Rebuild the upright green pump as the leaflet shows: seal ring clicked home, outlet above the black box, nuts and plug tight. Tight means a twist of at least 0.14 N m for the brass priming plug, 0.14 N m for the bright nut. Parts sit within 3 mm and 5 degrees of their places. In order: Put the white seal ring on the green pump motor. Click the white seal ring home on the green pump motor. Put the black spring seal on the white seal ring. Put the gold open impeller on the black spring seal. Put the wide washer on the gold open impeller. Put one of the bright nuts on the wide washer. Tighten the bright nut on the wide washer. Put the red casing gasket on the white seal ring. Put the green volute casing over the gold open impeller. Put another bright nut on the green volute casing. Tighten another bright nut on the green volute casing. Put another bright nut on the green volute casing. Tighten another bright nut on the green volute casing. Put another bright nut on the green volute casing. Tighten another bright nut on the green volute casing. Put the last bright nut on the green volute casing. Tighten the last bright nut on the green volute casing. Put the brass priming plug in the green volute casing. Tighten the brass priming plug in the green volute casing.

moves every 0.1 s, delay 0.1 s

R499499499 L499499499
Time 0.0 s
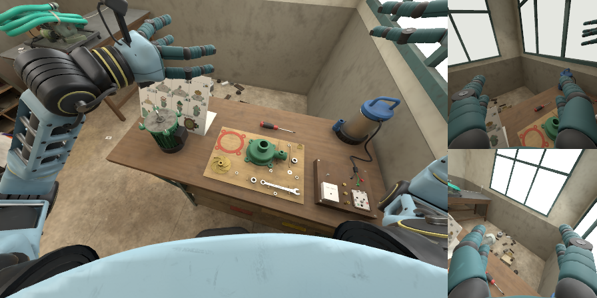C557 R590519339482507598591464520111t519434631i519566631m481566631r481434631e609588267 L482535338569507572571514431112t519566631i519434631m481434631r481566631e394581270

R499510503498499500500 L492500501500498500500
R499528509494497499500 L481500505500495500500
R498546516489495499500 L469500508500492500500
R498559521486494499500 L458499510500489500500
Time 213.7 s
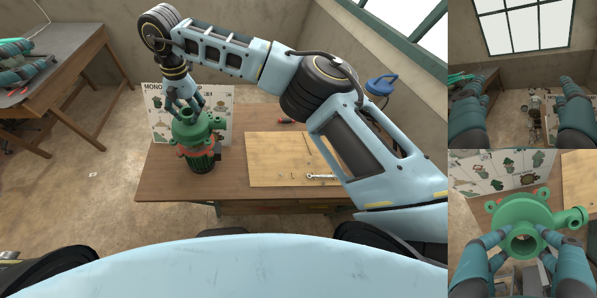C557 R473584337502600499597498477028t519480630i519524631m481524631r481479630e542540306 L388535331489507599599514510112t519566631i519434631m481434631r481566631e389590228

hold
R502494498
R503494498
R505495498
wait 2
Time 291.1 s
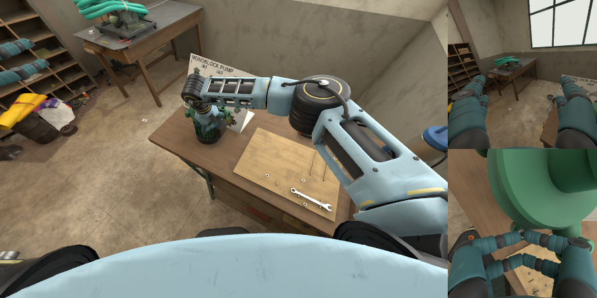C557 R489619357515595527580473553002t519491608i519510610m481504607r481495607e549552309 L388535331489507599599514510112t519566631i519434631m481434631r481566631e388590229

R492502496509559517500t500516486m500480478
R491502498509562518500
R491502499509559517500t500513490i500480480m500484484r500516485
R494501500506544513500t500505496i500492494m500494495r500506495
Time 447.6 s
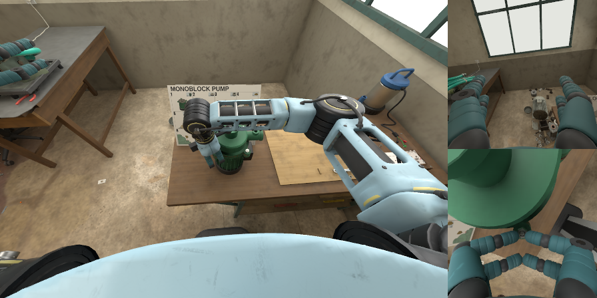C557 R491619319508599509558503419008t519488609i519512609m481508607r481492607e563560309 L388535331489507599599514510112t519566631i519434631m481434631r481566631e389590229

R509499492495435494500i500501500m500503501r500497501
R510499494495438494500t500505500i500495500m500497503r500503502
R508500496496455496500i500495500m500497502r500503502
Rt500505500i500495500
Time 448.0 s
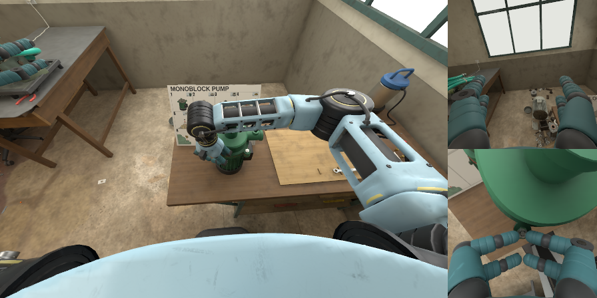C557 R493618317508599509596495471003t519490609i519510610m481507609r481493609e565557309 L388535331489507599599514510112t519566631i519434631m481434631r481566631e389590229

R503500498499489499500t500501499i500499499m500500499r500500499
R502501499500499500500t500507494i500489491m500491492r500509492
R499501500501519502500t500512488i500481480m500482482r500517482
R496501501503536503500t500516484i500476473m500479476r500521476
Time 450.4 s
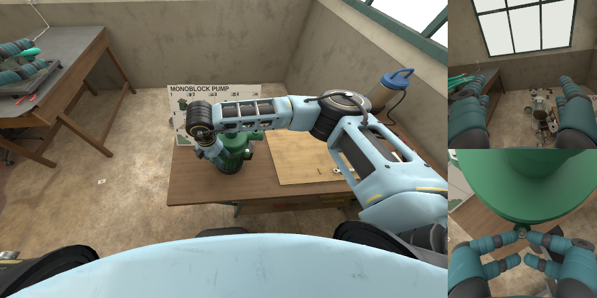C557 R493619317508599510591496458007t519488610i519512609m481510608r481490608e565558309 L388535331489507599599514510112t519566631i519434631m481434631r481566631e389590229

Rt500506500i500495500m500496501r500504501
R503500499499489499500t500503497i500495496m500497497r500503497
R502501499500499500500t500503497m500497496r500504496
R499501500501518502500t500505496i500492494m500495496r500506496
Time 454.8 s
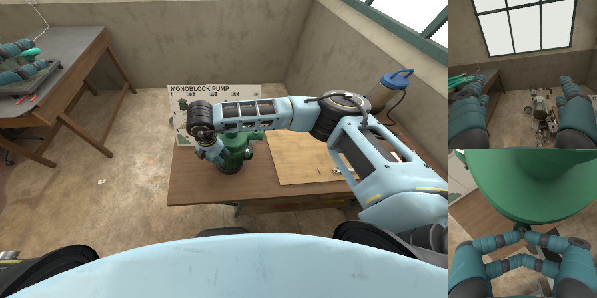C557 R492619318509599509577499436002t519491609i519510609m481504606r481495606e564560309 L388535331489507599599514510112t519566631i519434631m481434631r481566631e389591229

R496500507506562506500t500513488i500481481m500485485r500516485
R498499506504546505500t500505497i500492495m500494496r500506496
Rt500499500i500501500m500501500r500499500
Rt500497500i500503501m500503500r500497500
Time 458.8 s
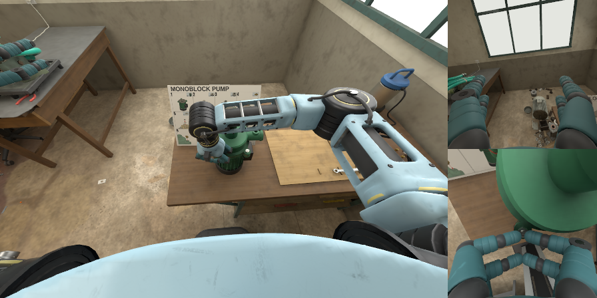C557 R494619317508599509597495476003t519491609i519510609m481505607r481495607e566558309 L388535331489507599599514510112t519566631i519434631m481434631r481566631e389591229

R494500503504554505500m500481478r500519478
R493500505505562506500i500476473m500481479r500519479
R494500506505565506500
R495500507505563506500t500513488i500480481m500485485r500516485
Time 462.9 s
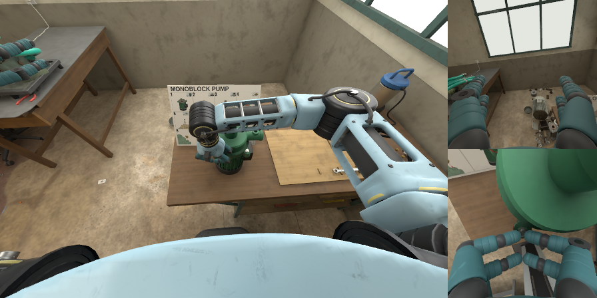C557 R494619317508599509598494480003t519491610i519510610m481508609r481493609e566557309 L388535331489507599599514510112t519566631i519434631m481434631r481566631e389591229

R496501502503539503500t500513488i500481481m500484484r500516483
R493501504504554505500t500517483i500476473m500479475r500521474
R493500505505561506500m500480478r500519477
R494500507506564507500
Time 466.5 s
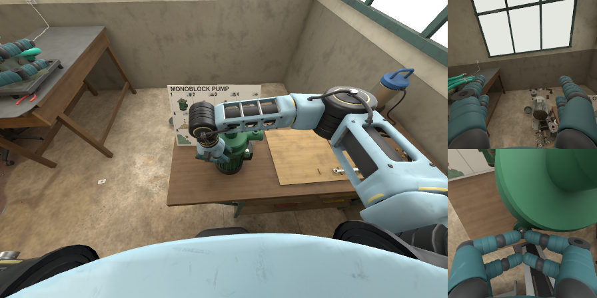C557 R494619317508599509598494480003t519491609i519510610m481507609r481493609e566557309 L388535331489507599599514510112t519566631i519434631m481434631r481566631e389591229

R495500502503539504500t500516484i500477473m500479476r500521476
R493500503504554505500i500477474m500480479r500519479
R493500505505562506500
R494500507505564506500t500517484
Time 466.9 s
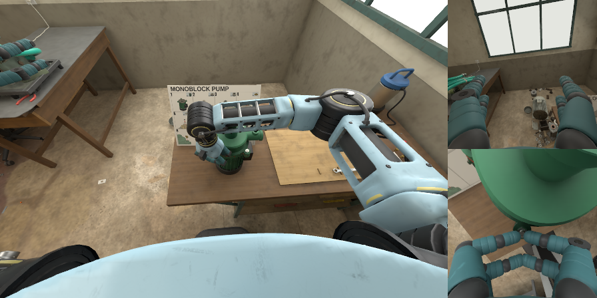C557 R492619317508599509587497451002t519490609i519509609m481505606r481496606e564558309 L388535331489507599599514510112t519566631i519434631m481434631r481566631e389591229

R495499508505562506500t500513489i500481482m500484485r500515486
R497499506504546505500t500505497i500492495m500494496r500506496
R499500503503527503500t500499500i500501500m500501500r500499500
R501500501t500497499i500503500m500503499r500497499
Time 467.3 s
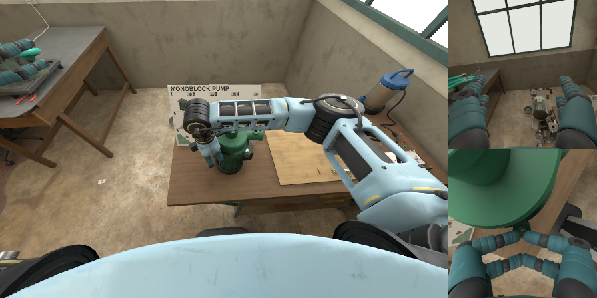C557 R491619320508599509539505408003t519490609i519509609m481505607r481495607e562561309 L388535331489507599599514510112t519566631i519434631m481434631r481566631e389591229

Rm500502499r500498499
Rt500499500
Ri500501500m500502500r500498500
Rm500503501r500497501
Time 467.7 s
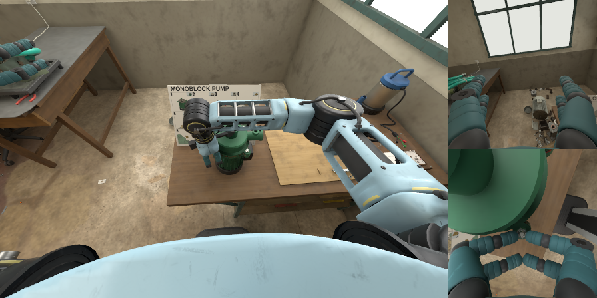C557 R490619320508599509529506405008t519488609i519512609m481509607r481492607e562562309 L388535331489507599599514510112t519566631i519434631m481434631r481566631e389591229

Rm500503502r500496502
hold
Rm500502501
Rr500499501
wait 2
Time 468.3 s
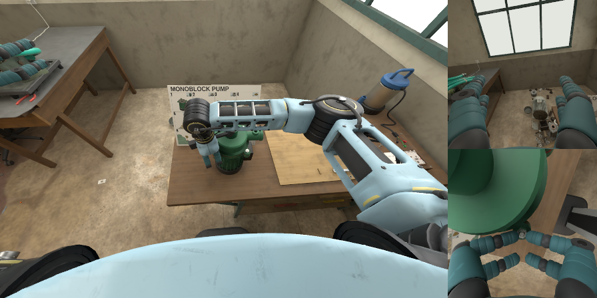C557 R490619320508599509530506405008t519488609i519512609m481512609r481488609e562561309 L388535331489507599599514510112t519566631i519434631m481434631r481566631e389591229

R502500496498479498500t500499500r500499500
R504500493497457496500
R507500491495440494500
R509499491495433494500
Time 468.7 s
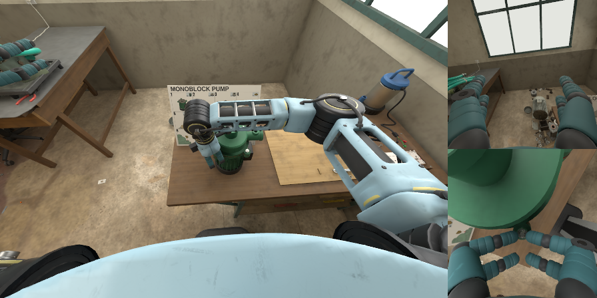C557 R491619319508599509560502420008t519487609i519512609m481512609r481488609e563560309 L388535331489507599599514510112t519566631i519434631m481434631r481566631e389591229

R510499492494430494500
R511499494494433494500
R509500496496451495500
Rt500505500i500495500m500495500r500505500
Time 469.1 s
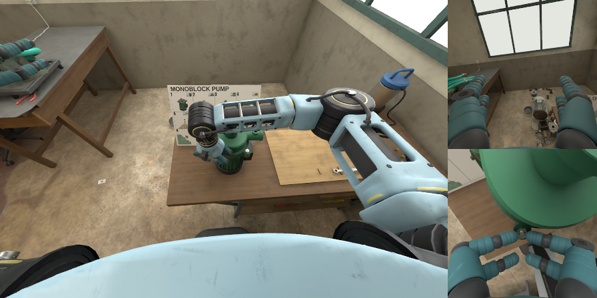C557 R494619317508599509597494479008t519487609i519512609m481512609r481488609e566557309 L388535331489507599599514510112t519566631i519434631m481434631r481566631e389591229

hold
R501499499t500505500i500495500
Rt500499500i500501500m500495500r500505500
Rt500503497i500495496m500496497r500504497
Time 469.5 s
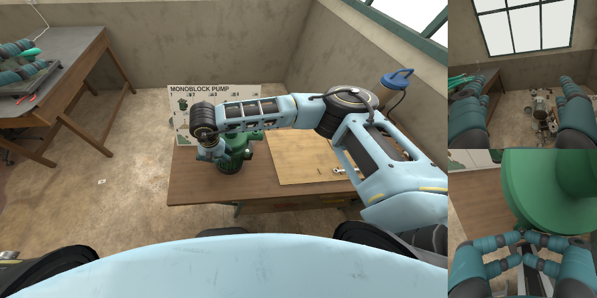C557 R494619317508599510599493489003t519491610i519510610m481507609r481492609e566557309 L388535331489507599599514510112t519566631i519434631m481434631r481566631e389591229

Rt500510492i500485487m500488489r500513489
Rt500515486i500478477m500481479r500519479
R501500499t500517484i500476473m500480477r500520477
Rm500481479r500519479
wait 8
R500500499500505501500
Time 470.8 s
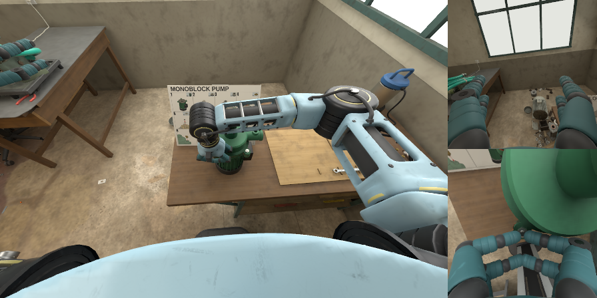C557 R494619317509599509599493489003t519491609i519510609m481504606r481495606e566557309 L388535331489507599599514510112t519566631i519434631m481434631r481566631e389591229

R500500499501510501500
R499500499501515502500
R498500500501517502500
R498500500501518502500
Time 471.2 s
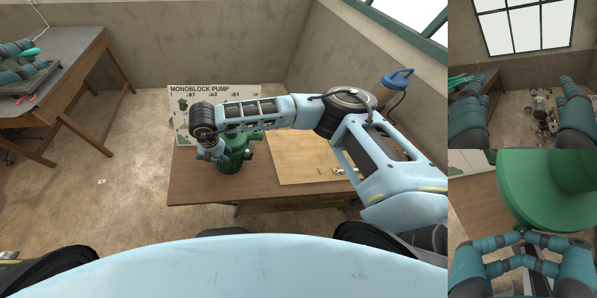C557 R494619317508599509597494477003t519491609i519510609m481504606r481495606e566557309 L388535331489507599599514510112t519566631i519434631m481434631r481566631e389591229

R498500500502519502500
R498500500502519502500
R498500500502518502500
R499500500501513502500
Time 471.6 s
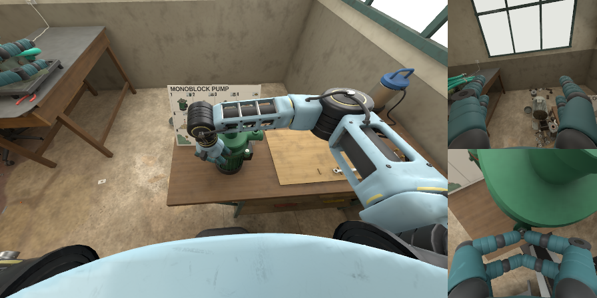C557 R493619317508599509591496458003t519491609i519510609m481504606r481495606e564558309 L388535331489507599599514510112t519566631i519434631m481434631r481566631e389591229

R500500499501508501500
hold
hold
hold
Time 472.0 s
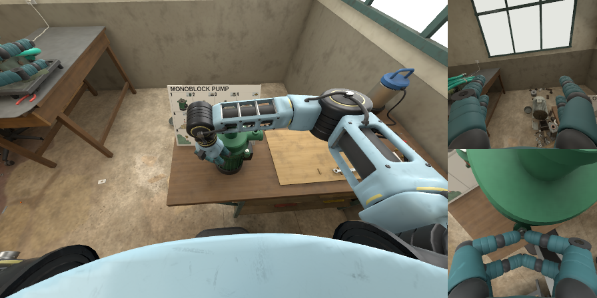C557 R493619317508599509588497453003t519490609i519510609m481504606r481495606e564558309 L388535331489507599599514510112t519566631i519434631m481434631r481566631e389591229

hold
Rt500510493i500485488m500489491r500511491
Rt500501500i500501500m500499500r500499500
Rt500498500i500502500m500502500r500498500
Rt500496500i500504500m500503499r500497499
hold
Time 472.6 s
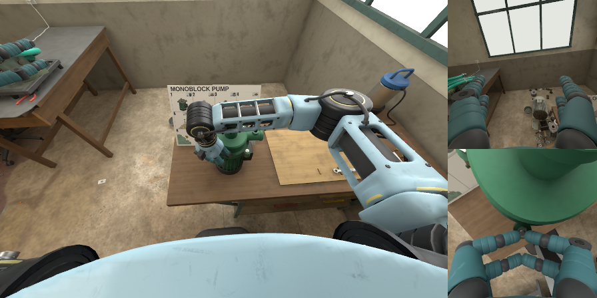C557 R493619317508599509588497452005t519490609i519511609m481506607r481493607e564558309 L388535331489507599599514510112t519566631i519434631m481434631r481566631e389591229

Rt500499500i500501500m500503500r500497500
Rm500504502r500497502
Rm500504502r500497502
R502500499500497500500m500503502
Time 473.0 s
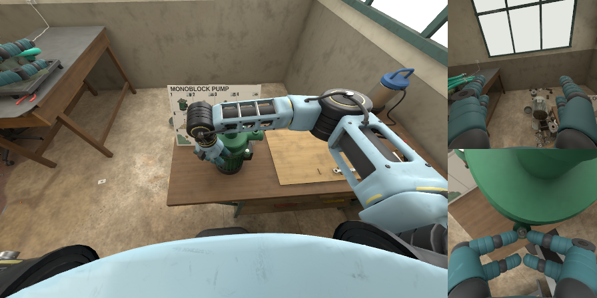C557 R493619317508599509588497452009t519487609i519513610m481509607r481490607e564558309 L388535331489507599599514510112t519566631i519434631m481434631r481566631e389591229

R504500498499482499500r500498501
R506499498497468497500
R506499498497469497500
R504499498t500505500i500495500m500495501r500504501
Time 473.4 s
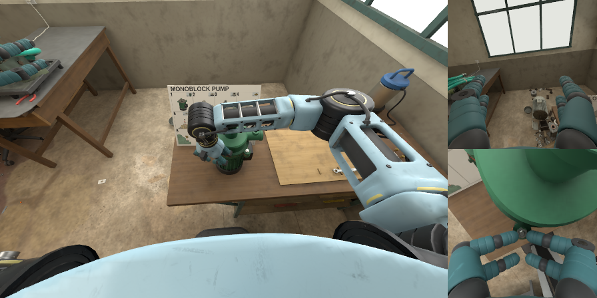C557 R493619317508599509594496465009t519488609i519513609m481512609r481488609e565558309 L388535331489507599599514510112t519566631i519434631m481434631r481566631e389591229

hold
R501499499500498500500t500501500i500495500m500495500r500505500
Rt500498500i500500499m500495500r500505500
R501501499500500500500t500504497i500494495m500495496r500505496
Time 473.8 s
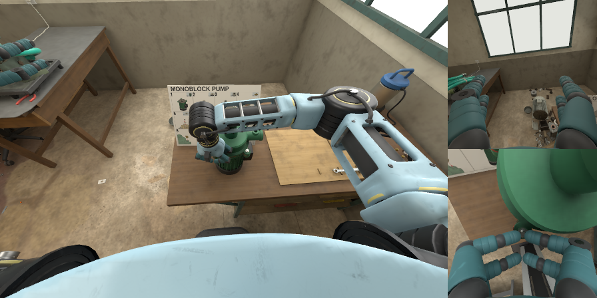C557 R494619317508599509598493482003t519490610i519510610m481508609r481491609e566557309 L388535331489507599599514510112t519566631i519434631m481434631r481566631e389591229

Rt500511491i500485486m500487487r500513487
R501500499t500516486i500478477m500480477r500520478
Rt500517484i500476473m500480476r500520477
Rm500481479r500519479
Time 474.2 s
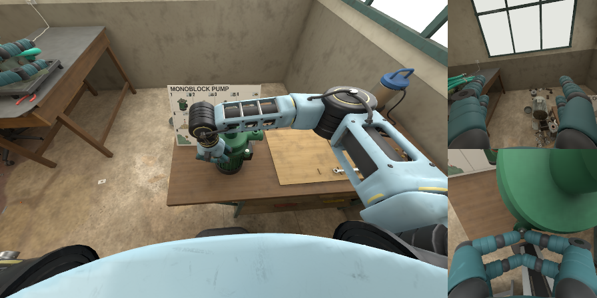C557 R494619317509599509598493482003t519490609i519510609m481504607r481495607e566557309 L388535331489507599599514510112t519566631i519434631m481434631r481566631e389591229

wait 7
R501500499500500501500
R500500499501505501500
R499500499501510501500
R499500500501515502500
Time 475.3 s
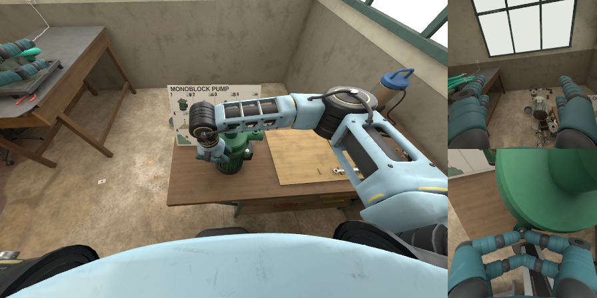C557 R494619317508599509597494477003t519490609i519510609m481504607r481495606e565557309 L388535331489507599599514510112t519566631i519434631m481434631r481566631e389591229

R498500500501517502500
R498500500502518502500
R498500500502519502500
R498500500502519502500
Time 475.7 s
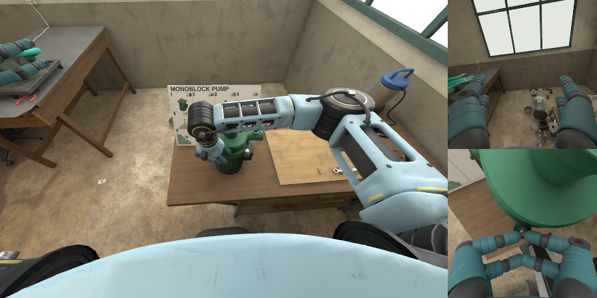C557 R493619317508599509591496460003t519491609i519510609m481504607r481495606e565558309 L388535331489507599599514510112t519566631i519434631m481434631r481566631e389591229

R498500501502520502500
R499500501501520502500
R499501500501519502500
R497500501501514502500t500509494i500478475m500480478r500520479
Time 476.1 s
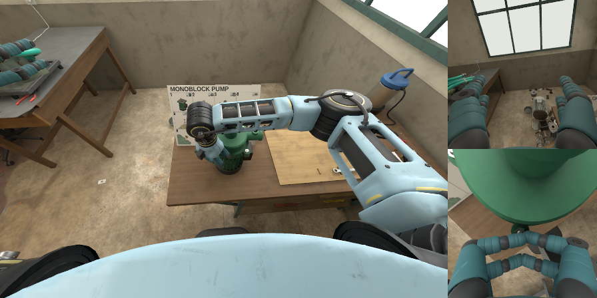C557 R492619318508599509581499441000t519498603i519507608m481504607r481495606e563559309 L388535331489507599599514510112t519566631i519434631m481434631r481566631e388591229

Ri500478477
hold
Rt500509494i500479479m500481481r500519481
hold
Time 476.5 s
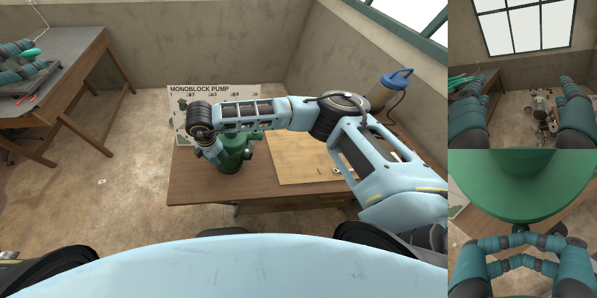C557 R492619318508599509577500436000t519498604i519506608m481504607r481495607e564559309 L388535332489507599599514510112t519566631i519434631m481434631r481566631e389591229

Rt500509493i500479478m500481480
R501500499500500500500t500508494i500481480m500482482r500517482
Rt500505496i500485485m500486486r500514487
Rt500502498i500489489m500490490r500510491
Rt500499501i500494494m500495495r500505495
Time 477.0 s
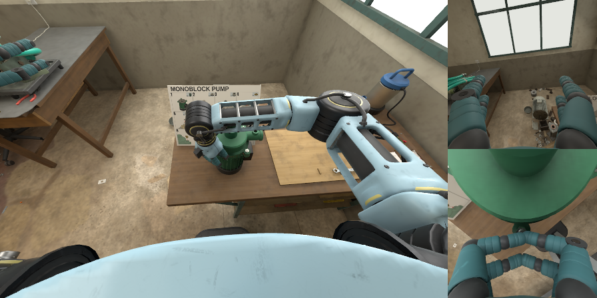C557 R492619318508599509576499435000t519496604i519506608m481505607r481494607e564559309 L388535331489507599599514510112t519566631i519434631m481434631r481566631e389591229

Rt500496502i500499497m500499498r500500498
Rt500494504i500502500m500503501r500497501
Rt500494503i500503500m500504501r500496501
R502499499t500493503i500506501m500507501r500494501
Rt500493502i500507502m500508502r500493502
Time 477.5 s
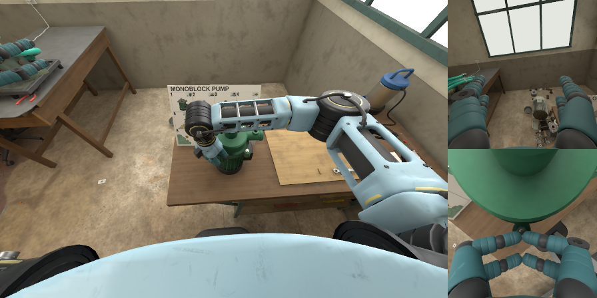C557 R492619318508599509577499436003t519490607i519509608m481509608r481490608e564559309 L388535331489507599599514510112t519566631i519434631m481434631r481566631e389591229

hold
R501500500t500498501i500503501m500503501r500497501
R500501501i500501500m500501500r500499500
R500502500500499500500t500501500r500501500
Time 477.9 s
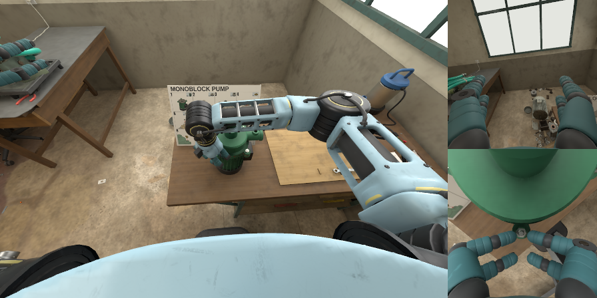C557 R492619318508599509577499436013t519485609i519514610m481514609r481485609e564559309 L388535331489507599599514510112t519566631i519434631m481434631r481566631e389591229

Ri500499500m500499500
R501500499t500501500
Rt500501500
hold
Rt500501500i500499500m500499500r500501500
hold
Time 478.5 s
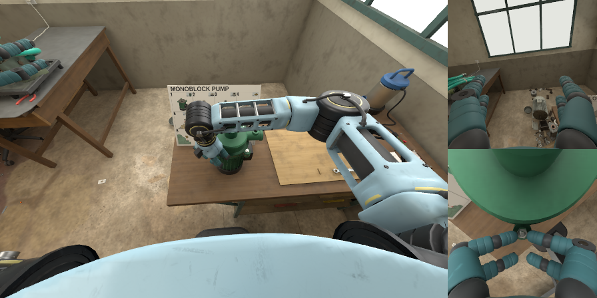C557 R492619318508599509577499436009t519487609i519513609m481513609r481487609e564559309 L388535331489507599599514510112t519566631i519434631m481434631r481566631e389591229

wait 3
R503500498499484499500
R506500496497468497500
R508500496496455496500
R509500496496452496500
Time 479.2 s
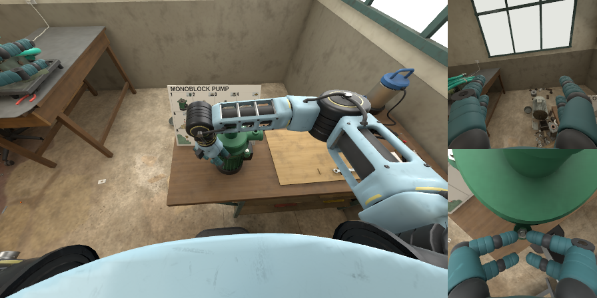C557 R492619318508599509585498447009t519487609i519513609m481513609r481487609e564559309 L388535331489507599599514510112t519566631i519434631m481434631r481566631e389591229

R507500498497464497500
R504499498t500505500i500495500m500495500r500505500
R502499499
Rt500503500i500500499m500495500r500505500
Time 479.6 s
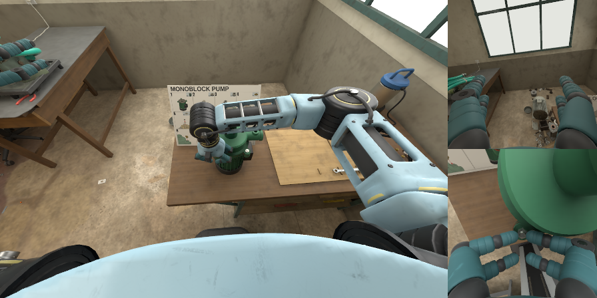C557 R494619317508599509599493487005t519489609i519511610m481511609r481489609e566557309 L388535331489507599599514510112t519566631i519434631m481434631r481566631e389591229

Rt500498500i500501499m500495500r500505500
Rt500503498i500494496m500496497r500504497
Rt500505497i500491495m500494495r500506495
Rt500503498i500494497m500498497r500502497
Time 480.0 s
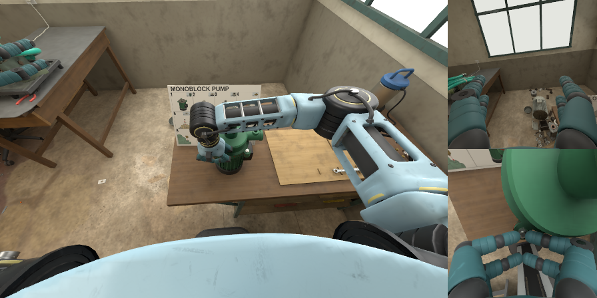C557 R494619317508599509599493489004t519490608i519511609m481506609r481494609e566557309 L388535331489507599599514510112t519566631i519434631m481434631r481566631e389591229

Rm500498498
Rt500504498i500493496m500497498r500502498
Rr500503498
Ri500492495m500496497r500504497
hold
Rt500505497i500491494m500495496r500505496
hold
Rt500506497i500489493m500494496r500506496
hold
Rt500507496i500488492m500493495r500507495
R500501499500505501500
R500501499501510501500t500508495i500487490m500492494r500508494
R499501500501515502500
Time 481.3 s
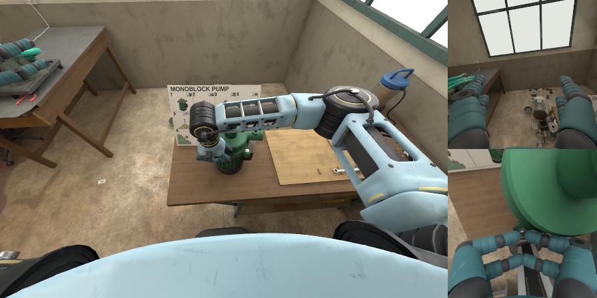C557 R494619317508599509599493486004t519491609i519511610m481505607r481494607e566557309 L388535331489507599599514510112t519566631i519434631m481434631r481566631e389591229

R498501500501517502500t500508494i500486489m500491493r500509493
R498501500501518502500
R498501500502519502500t500509494i500485488m500490492r500510493
R498501500502519502500
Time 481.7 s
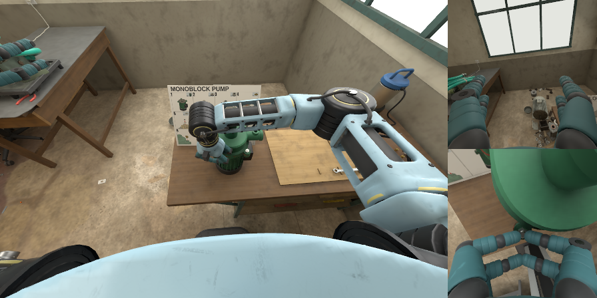C557 R493619317508599509595495469003t519491609i519510609m481505607r481495607e565558309 L388535331489507599599514510112t519566631i519434631m481434631r481566631e389591229

R498501500502519502500t500510493i500484487m500489491r500511491
R498501500501519502500
R498501500501519502500t500511492i500483486m500488490r500511490
R498501500501519502500
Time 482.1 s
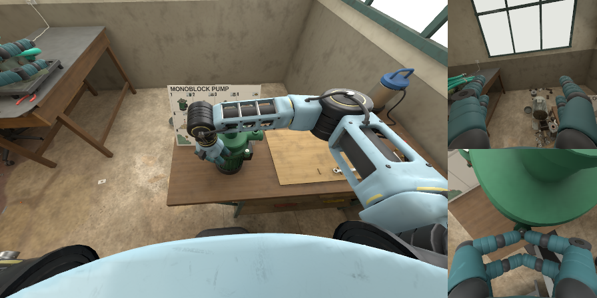C557 R492619318508599509587498451003t519490609i519510610m481505607r481495607e564558309 L388535331489507599599514510112t519566631i519434631m481434631r481566631e389591229

R498502501501518502500t500512490i500482484m500487489r500512489
R499502501501514501500
R500502500i500481482m500487487r500513488
hold
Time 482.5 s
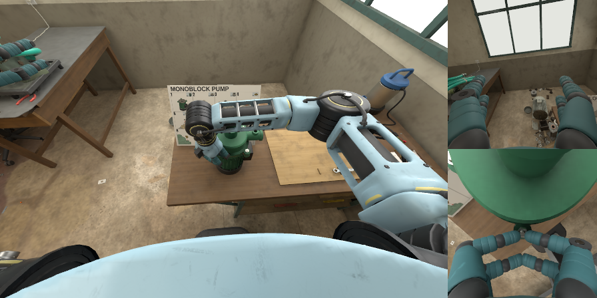C557 R492619318508599509578499437004t519490610i519511610m481505607r481495607e564559309 L388535331489507599599514510112t519566631i519434631m481434631r481566631e389591229

Rt500513488i500480481m500486486r500514487
hold
Rt500514488i500479480m500485486r500515486
Rt500511491i500483486m500488490r500512490
Rt500504497i500494496m500496497r500504497
Rt500499500i500501500m500501500r500499500
Rt500497500i500504500m500503500r500497500
Rt500496500
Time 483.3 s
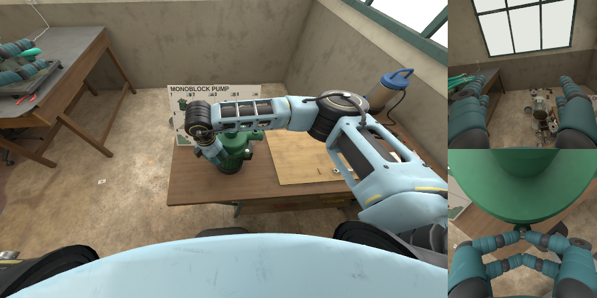C557 R492619318509599509576500435005t519490609i519511609m481506608r481494607e563559309 L388535331489507599599514510112t519566631i519434631m481434631r481566631e389591229

Rr500498499
Rt500499500
hold
hold
R501480499t500501500i500499500m500503500r500498501
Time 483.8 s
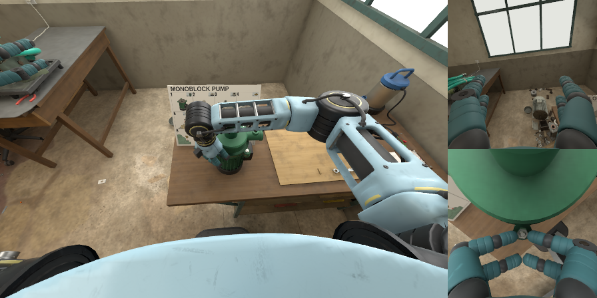C557 R492620318508599509576500435011t519486609i519514609m481508607r481491607e563559309 L388535331489507599599514510112t519566631i519434631m481434631r481566631e389591229

R502461501500500501500t500497500i500502500m500507501r500494502
R508444505502501502500t500497500r500493502
R516438512503501504500m500505502
R528443523506502507500m500503501r500497501
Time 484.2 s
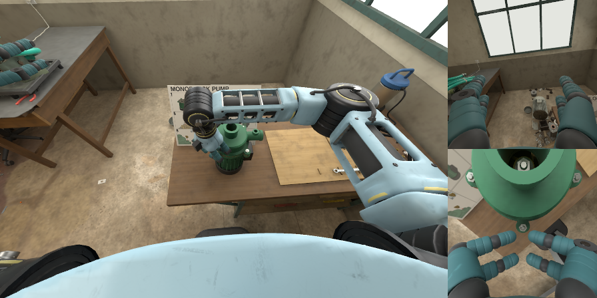C557 R493605320506599511575502434015t519484609i519516610m481514608r481485608e567553309 L388535331489507599599514510112t519566631i519434631m481434631r481566631e389591229

R538452533508503510500
R547465542510504512500
R552475547512504513500
R555482549512504514500
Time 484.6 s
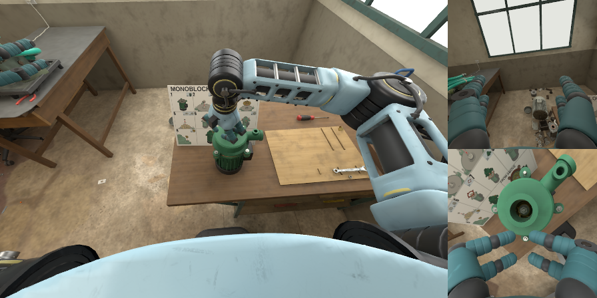C557 R504593330496598519572515433016t519484609i519516610m481516609r481484609e578549308 L388535331489507599599514510112t519566631i519434631m481434631r481566631e389591229

R556485549513504515500
R556485550513505515500
R556486550513505515500
R557486550512505515500
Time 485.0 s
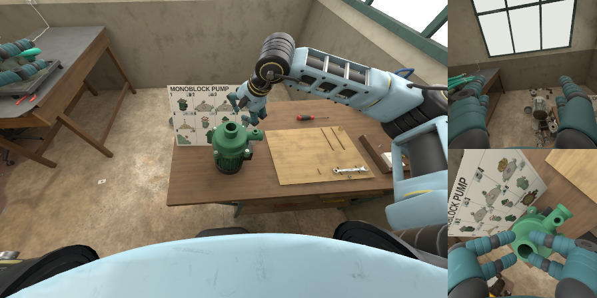C557 R520588346482593532565536433016t519484609i519516610m481516609r481484609e597550299 L388535331489507599599514510112t519566631i519434631m481434631r481566631e388591229

R556487550512504516500
R555487548512504515500
R552488546512504515500
R546489541511503513500
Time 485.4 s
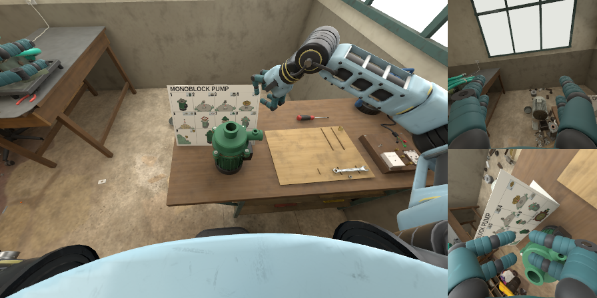C557 R539584364467583545553556436016t519484609i519516610m481516609r481484609e611552287 L388535331489507599599514510112t519566631i519434631m481434631r481566631e388591229

R540491535509503512500
R531492528507502509500
R523494521505502507500
R514496512
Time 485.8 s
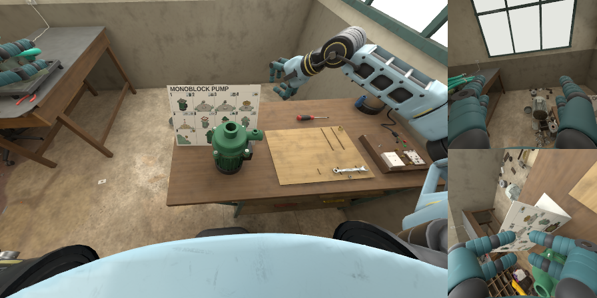C557 R549581374459575552545566440016t519484609i519516610m481516609r481484609e614553283 L388535331489507599599514510112t519566631i519434631m481434631r481566631e388591229

hold
hold
hold
R501499499501500500500
